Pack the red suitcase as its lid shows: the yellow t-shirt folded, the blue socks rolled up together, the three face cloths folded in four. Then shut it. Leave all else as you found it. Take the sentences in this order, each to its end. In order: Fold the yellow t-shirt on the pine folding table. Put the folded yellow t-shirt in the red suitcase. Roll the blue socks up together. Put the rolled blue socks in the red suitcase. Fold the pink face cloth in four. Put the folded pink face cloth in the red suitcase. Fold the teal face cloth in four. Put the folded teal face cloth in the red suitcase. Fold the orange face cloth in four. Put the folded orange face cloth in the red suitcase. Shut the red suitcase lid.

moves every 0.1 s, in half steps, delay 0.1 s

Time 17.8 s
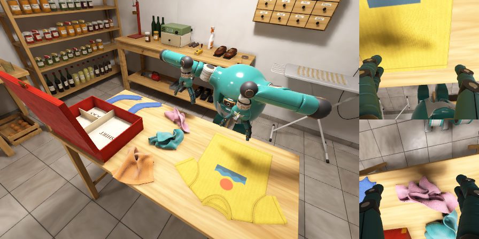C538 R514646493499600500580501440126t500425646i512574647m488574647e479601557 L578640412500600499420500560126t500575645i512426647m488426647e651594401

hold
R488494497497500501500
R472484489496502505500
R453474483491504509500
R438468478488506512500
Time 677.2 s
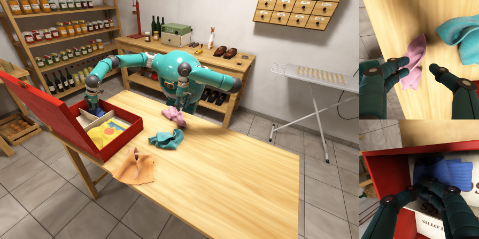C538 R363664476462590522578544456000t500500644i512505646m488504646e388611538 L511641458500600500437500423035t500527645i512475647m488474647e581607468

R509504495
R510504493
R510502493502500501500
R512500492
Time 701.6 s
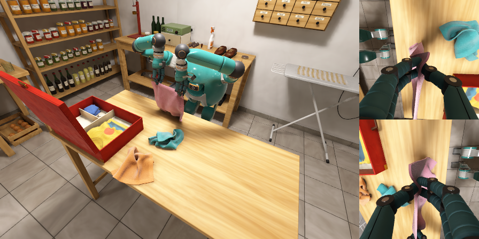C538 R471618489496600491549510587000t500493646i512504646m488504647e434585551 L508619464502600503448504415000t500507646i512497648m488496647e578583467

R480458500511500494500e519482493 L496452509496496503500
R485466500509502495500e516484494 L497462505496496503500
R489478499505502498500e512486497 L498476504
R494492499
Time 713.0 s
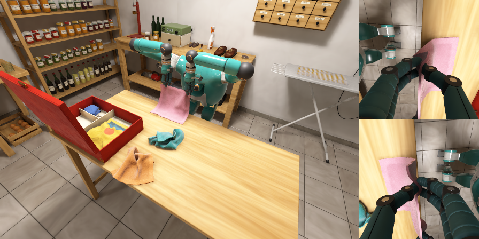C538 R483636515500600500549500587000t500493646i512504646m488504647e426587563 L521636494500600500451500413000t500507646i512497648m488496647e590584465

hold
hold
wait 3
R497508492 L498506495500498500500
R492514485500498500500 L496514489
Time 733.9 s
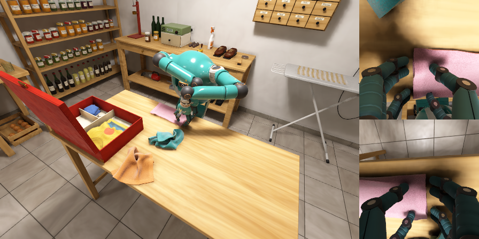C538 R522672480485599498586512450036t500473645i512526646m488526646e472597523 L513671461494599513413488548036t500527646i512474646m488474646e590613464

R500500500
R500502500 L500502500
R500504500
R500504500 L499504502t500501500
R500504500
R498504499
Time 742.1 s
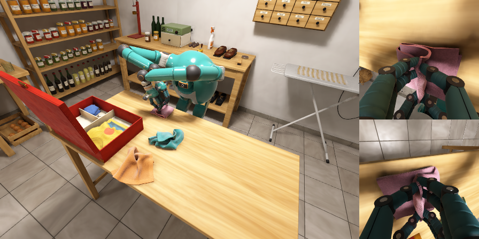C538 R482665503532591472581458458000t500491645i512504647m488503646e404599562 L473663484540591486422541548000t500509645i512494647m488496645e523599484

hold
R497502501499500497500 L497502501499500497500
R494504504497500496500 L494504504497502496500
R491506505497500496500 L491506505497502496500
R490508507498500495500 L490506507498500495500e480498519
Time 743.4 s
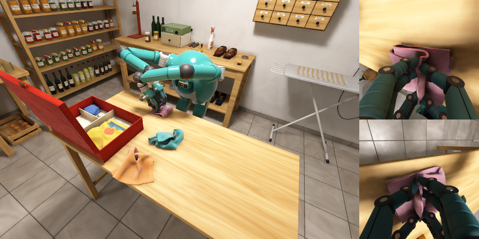C538 R478668506540586468577450461000t500491645i512504647m488503646e398604571 L469667487547586481427550546000t500509644i512494647m488496645e514601492

hold
hold
R498500499502500501500t500523487i500482490m500484491 L500500500502500501500t500479488i500519490m500514492
R497500501503500504500t500509494i500496495m500498496 L497500501503500504500t500492495i500505495m500501497
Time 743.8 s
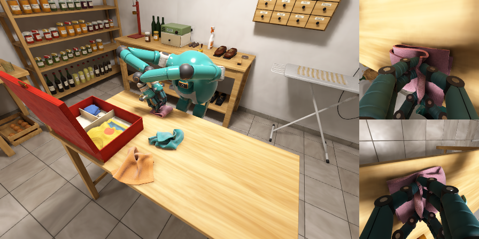C538 R478668506540586469577450461000t500491645i512504647m488503646e398604571 L469667487547586481427550546000t500509644i512494647m488496645e514601492

R496500503502500505500t500491499i500513499m500514500 L496500503503500504500t500509500i500489499m500486501
R496500503504500506500t500484501i500519500m500519501 L496500503502500505500t500516502i500483500m500482502
R495498502504500506500t500482502i500519501m500520502 L495498502504500506500t500517502i500483500m500482502
R495498502504500506500t500490501i500511501m500511501 L495498502504500506500t500510501i500486500m500486501
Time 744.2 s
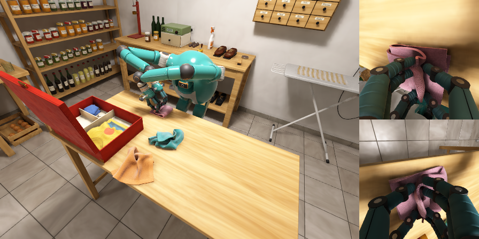C538 R477668506537588471579454460019t500481645i512517646m488517646e399603570 L468667488544588483425547547020t500519645i512482646m488483646e514601491

R494500504504500506500t500497500i500503500m500504500 L494498504504498506500t500503500i500496500m500495500
R494500504504502506500t500501500 L494498504504498506500i500501500m500501500
R494498504504502506500m500499500 L492498503504500506500t500497499i500502500m500503499
R493498506504500506500 L491498505504500506500t500493498i500504499m500506499
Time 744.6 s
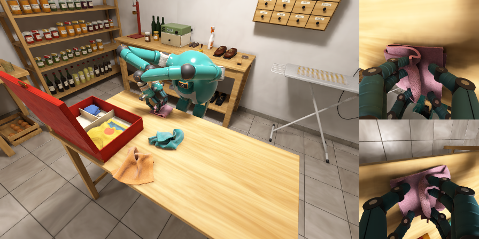C538 R475668507532591473581458458031t500476645i512524646m488524647e400601569 L466666488540590486423542548032t500525646i512476646m488476647e516600490

R491496505504500506500 L493498506504500506500t500490497i500507498m500508498
R491496505504500506500 L493498506504500506500t500502501i500500501m500500501
R493498506504500506500 L492498503502498505500i500498501m500497501
R493498506504500506500 L492496503502498505500
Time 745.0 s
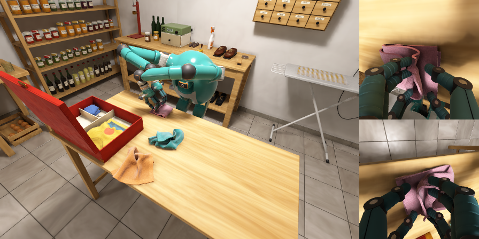C538 R473668508528593475583464457030t500476645i512523646m488523647e400600569 L464666490536593489421537549026t500522645i512478646m488479646e516600489

R491496505504502506500 L491496505504500506500
R492494503502502505500 L491496505504500506500
R492496503504500506500 L491496505504500506500
R493496506504500506500 L491494505504498506500
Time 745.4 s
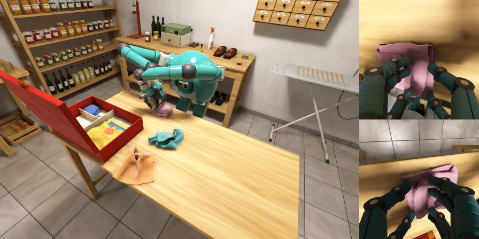C538 R472667509524594477584468455030t500476645i512523646m488523647e401599569 L463665490532594491419533549030t500524646i512477646m488477647e517599489

R493494506504500506500e507484499 L494494504504498506500
R494492504504500506500 L494492504504500506500
R495488502504500506500 L494490504504500506500
R494488504504502506500 L494488504504500506500
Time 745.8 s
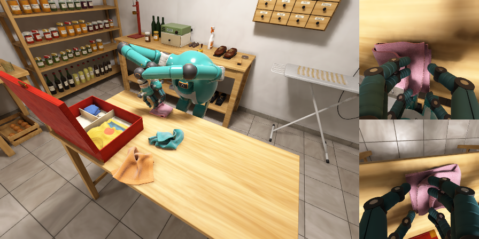C538 R470665510519596480585473455030t500476645i512523646m488523647e402596569 L461664491528596494418527550030t500524646i512477646m488477647e518599488

R494486504504502506500 L494486504504500506500
R496484503504500506500 L496484503504500506500
R497484501 L496486503502498505500
R497488501501500503500 L497488501
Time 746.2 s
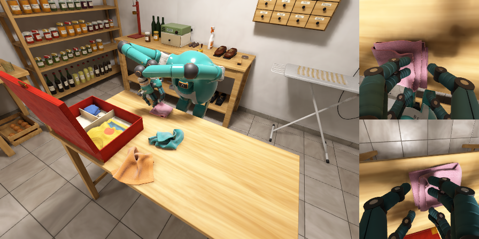C538 R469662511515597482586478454030t500476645i512523646m488523647e403594568 L460661492524597496416522550030t500524646i512477646m488477647e520597487

L497492501501500503500
hold
R500500500
hold
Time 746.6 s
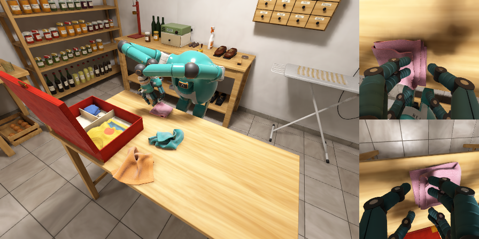C538 R469661511514597482586479453030t500476645i512523646m488523647e403593568 L459659492522597497416521550030t500524646i512477646m488477647e520596487

R500500500t500497500i500503500m500503500 L501502498t500503500i500497500m500497500
R503502495502498501500 L504504497499498497500
R507506490i500502500 L509508495
R509510486502496501500 L511512494498496499500
R509512485502496501500 L513514491496494498500m500499500
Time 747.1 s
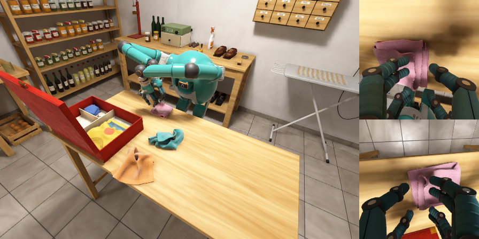C538 R470662509514598484587480455035t500473645i512526646m488526647e405594565 L461661491523597496415522548035t500527646i512474646m488475647e521597486

R507514485504494502500 L512516492497494496500
R505516489 L509518495497496496500
R504518491500498500500 L508520497497498496500
R505520494 L506522496
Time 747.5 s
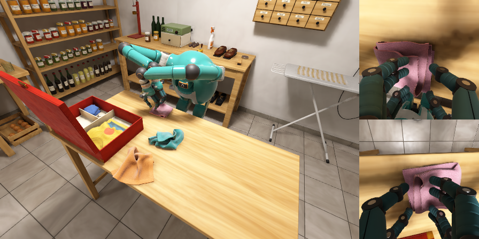C538 R471665507514598486588481457035t500473645i512526646m488526647e406595562 L463664490525597495414525545036t500527646i512474646m488474647e522598485

R504520497499500497500 L504520497
R501520498 L501518498
R498518499 L500516500
R500514500 L500512500499500497500
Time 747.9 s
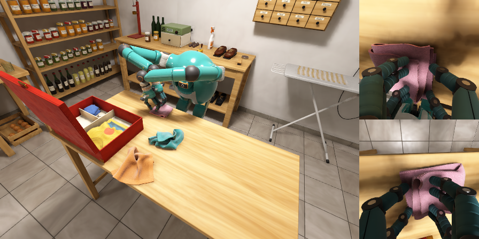C538 R471669506515598485588480457035t500473645i512526646m488526647e406597561 L464668490526596495414526545036t500527646i512474646m488474647e522600484

L500506500
L502504501500500500500t500501500
hold
Rt500499500
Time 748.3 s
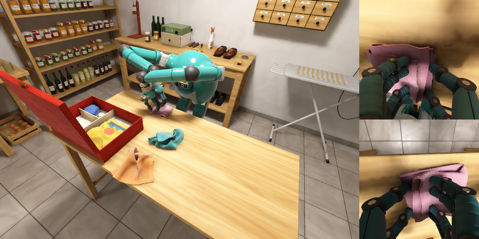C538 R471670506515598485588480457035t500473645i512526646m488526647e406598560 L464669490526596494415526545035t500526645i512474646m488474647e521601484

L500502500t500502500
R500502500
hold
Ri500501501 Lt500502501
R500502500
R501504498
L500504500
R500502500
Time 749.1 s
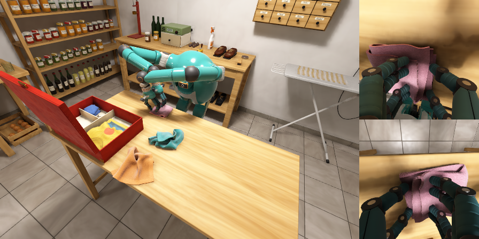C538 R472671506515598485588480457036t500473645i512526647m488526647e406598560 L464669490526596494415526545036t500527645i512474646m488474647e521601484

Ri500501500 Li500499501
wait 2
Rm500501500
R498502499t500504500i500495500m500495500 L499504502t500496501i500506500m500505500
R496502500 L496504503t500496500
R495504502t500504500i500495500m500495500 L495504502t500495500i500507499m500505500
R494504504t500504500i500494500m500495500 L494506504t500495500i500506499m500505500
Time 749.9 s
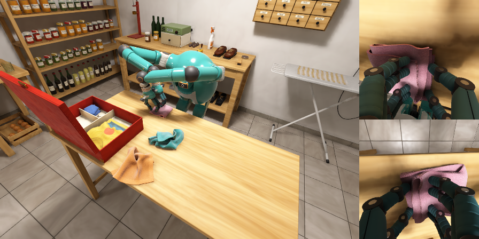C538 R471671506515598485588480457030t500476645i512524647m488523647e405598560 L463669490526596494415526545030t500524646i512477647m488477647e521601485

R492504503t500504500i500494500m500495500 L494506504t500498500i500502499m500502500
R492504503t500502500i500498499m500499499 L494504504t500491497i500509497m500509497
Rt500510497i500491497m500491497 L496504503t500482492i500517494m500516494
Rt500518493i500484494m500484494 Lt500480491i500519493m500518493
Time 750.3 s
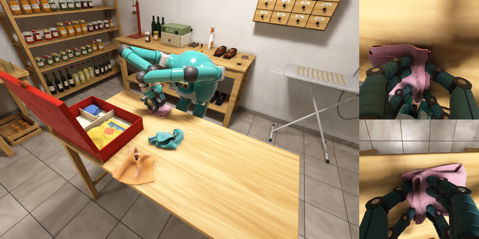C538 R470671507515598485588480457023t500480645i512520647m488520647e405599562 L462670491526596494415526545021t500518645i512480646m488480647e520601486

R497502501t500520491i500482494m500482494 Lt500487494i500513496m500513496
Rt500513494m500488496 Lt500493498i500508498m500508498
Rt500506498i500492497m500493498 Lt500496499i500505499m500505499
Rt500502500i500495499m500496499 Lt500498500i500504499m500503500
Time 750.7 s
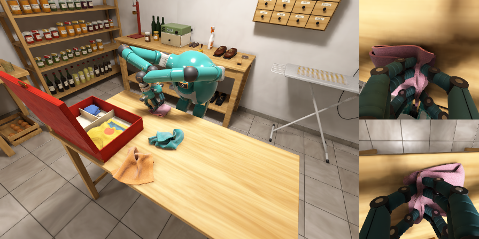C538 R470671507515598485588480457006t500489642i512513645m488512645e404599562 L462670491527596494415526545007t500511643i512488645m488487645e519601486

Rt500500501i500497500m500498500 Lt500500501i500502500m500502501
R497502501t500499501i500499500m500499500 L497502501t500501501i500501500m500501501
R495502502t500493502i500504501m500505501 L495500502t500506502i500495501m500495501
R494500504501500503500t500487502i500511501m500511501 L494500504501500503500t500513502i500489501m500490501
R493498506t500487502i500512501m500513501 L491498505502500505500t500514502i500488501m500489501
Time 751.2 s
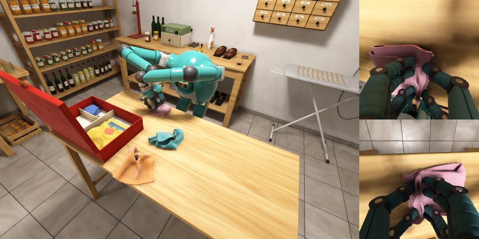C538 R469671507515598485588480457013t500484644i512515646m488515645e404599562 L461669491526596494414526545014t500515644i512485646m488484646e519601486

R491496505501498503500t500490501i500511501m500512501 L491494505502498505500t500510501i500489501m500490501
R491494505t500494501i500509501m500509501 L491494505502498505500i500492500m500492500
R494494504501500503500m500506501 L494494504502500505500i500494500m500496500
R496494503t500499500i500504500m500501500 L496494503503500504500i500499500m500500499
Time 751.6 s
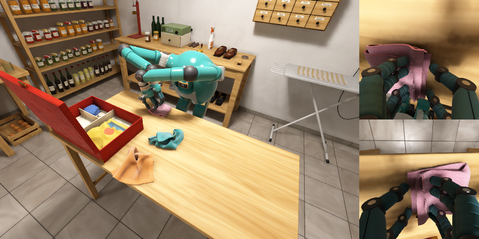C538 R467670508513598486589482458038t500473646i512527647m488528646e404598564 L459669492523597496413522545038t500527646i512472646m488473647e519601486

R497490501503500504500i500499500m500498500 L497490501503500504500i500502500m500502500
R497486501502500505500t500501500 L497488501503500504500
R499486502502500505500i500497500m500498500 L499484502502500505500
R500486500503502504500 L500484500502500505500
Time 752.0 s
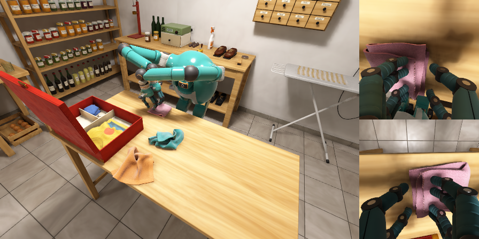C538 R467668509510599487589485457037t500473646i512528647m488527647e404597564 L459666493520598498413519545037t500527646i512473646m488474647e520600485

R500484500503502504500 L501486498503500504500
R501486498501500503500 L501488498503500504500
R503486499501500503500 L501486498502498505500
R503486499501500503500 L502486496
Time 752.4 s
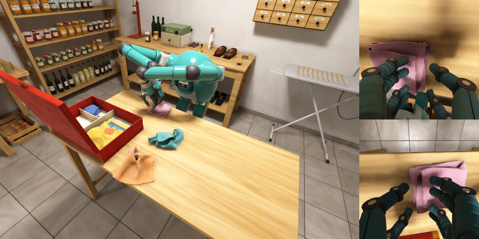C538 R466665509508599488589488456036t500473646i512526647m488526647e405595563 L459663492517599499412515545037t500527646i512473646m488474647e523599484

R505486498503500504500 L504486497503500504500
R504486497503500504500 L504486497503500504500
R504488497501500503500 L504488495502500505500
R503490499501500503500e508486497 L502492496
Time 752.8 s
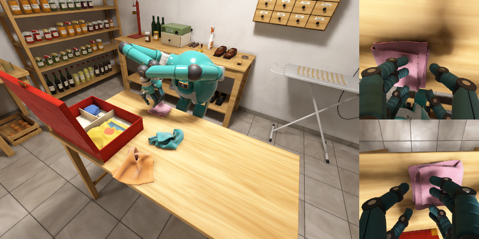C538 R467661508506599490589490456036t500473646i512526647m488526647e407593561 L459660492514599501411512545037t500527646i512473646m488474647e525597483

R503494499 L502494496
hold
hold
hold
R503496499 L516494490501494503500
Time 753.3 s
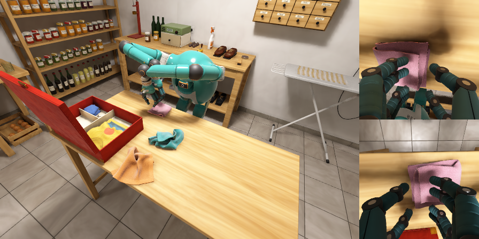C538 R468660508505599490589492456036t500473646i512526647m488526647e408591561 L460659491513599501411511545037t500527646i512473646m488474647e526596482

R506492496501500503500 L534484478502490505500
R508490493503500504500 L551476466504486506500
R511488492503500504500 L558472461506482507500
R511488492503500504500 L560472462505480509500
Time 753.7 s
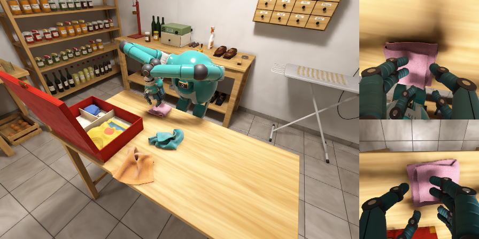C538 R468659507503600491590493456036t500473646i512526647m488526647e410590559 L466656487509600503408507539037t500527646i512473646m488474647e535594477

R511490492503500504500 L558474465503480508500e577480476
R511494490504500502500 L555478468502480505500
R511498490504500502500 L551480471501478503500
R511500490505500504500 L548482474499476502500
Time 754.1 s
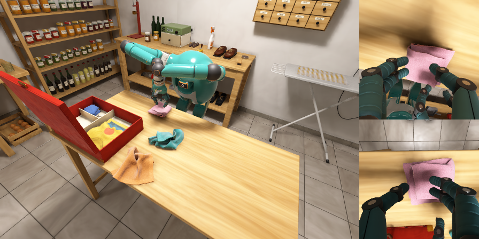C538 R471657505501600493590496456036t500473646i512526647m488526647e413589556 L478651479502600506403501525037t500527646i512473646m488474647e551591472

R512500488505500504500 L546484477498474499500
R513500486503500504500 L544486481498472499500
R512500488503500504500 L543486484498472499500
R512500488505500504500 L542486486496472498500
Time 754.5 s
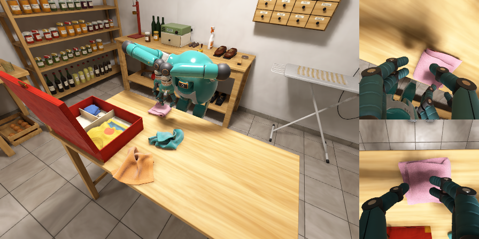C538 R473657503498600496590500456036t500473646i512526647m488526647e417589551 L488647474500600506400500506037t500527646i512473646m488474647e563589470

R513500486505500504500 L542488486496474498500
R515500487503500504500 L542488486498474499500
R515500487503500504500 L541488488498472499500e543486507
R515500487503498504500 L540488490498472499500
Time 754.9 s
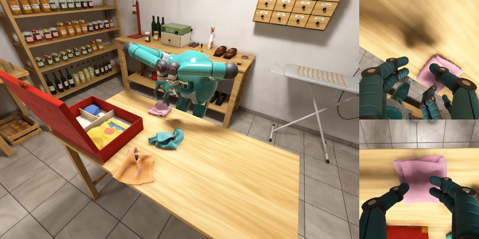C538 R476657500495600499590504456036t500473646i512526647m488526647e422589546 L499644471500600504401500483037t500527646i512473646m488474647e574586471

R516500485503498504500 L542490491498474499500
R516500485505500504500 L544490490498474499500
R516500485e526496481 L544490490498472499500
R516500485504500502500e525496483 L544490490498472499500
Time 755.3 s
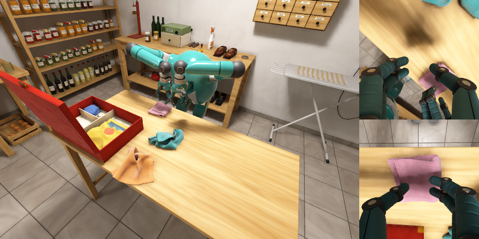C538 R479657497493600502590508457036t500473646i512526647m488526647e426589542 L507642469499600502406500466037t500527646i512473646m488474647e581585472

R514500484503500504500 L546492491497474496500
R514502484503500504500 L550492488499474497500
R517504483502500505500 L552492489500472500500
R517506482502500505500 L553492490500472500500
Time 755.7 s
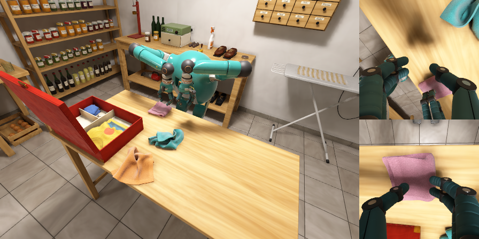C538 R482657494490599504590511457036t500473646i512526647m488526647e431589539 L517640467500600501415500447037t500527646i512473646m488474647e591585474

R519506482502500505500 L557492491498474499500
R517510483502500505500 L559494492501474498500
R517510483502498505500 L557494491501474498500
R514510484503500504500 L547496493500478500500
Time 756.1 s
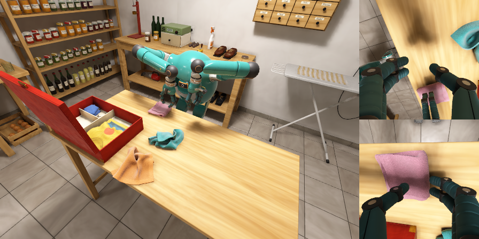C538 R486659490486599506589515457036t500473646i512526647m488526647e438590534 L529639465500600500427500431037t500527646i512473646m488474647e602587476

R511506490 L535496496500484500500
R505504494 L519498498
R501500498 Le502492505
hold
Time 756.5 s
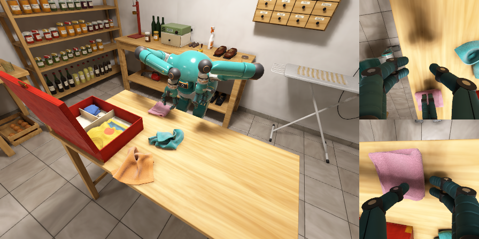C538 R488660488485599507589517457036t500473646i512526647m488526647e442591532 L537638464500600500436500423037t500527646i512473646m488474647e609589479

hold
R497504501501498503500t500498500i500502500m500502500 L500500500500498500500
R496510505502498505500
R493514506502498505500t500498500
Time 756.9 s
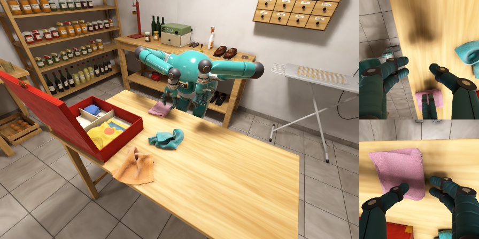C538 R488660488484598508589518458036t500473646i512526647m488526647e442591532 L537638464500600501437500423037t500527646i512473646m488474647e609588479

R493518506504498506500
R495520506504498506500
R498520504504498506500e511502494
R497520501
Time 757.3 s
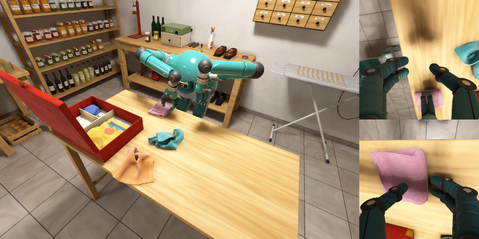C538 R487664489479597509589523459040t500471646i512528647m488528647e443593531 L537638464500600500437500422037t500527646i512473646m488474647e609588479

R500520500499500502500
R500522500
R500522500
R500518500
